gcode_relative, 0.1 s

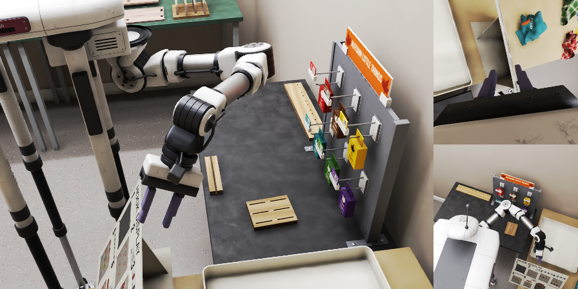R 215 -530 1110, -48 -25 -84, -87 11 47, 40. Base. Camera 210 -1151 1769, 17 76 -62, 97 -26 -5

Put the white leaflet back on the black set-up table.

G91 G1 X-4.2 Y-2.7 Z-4.8 A0.0 B0.1 C-0.2 S40.1
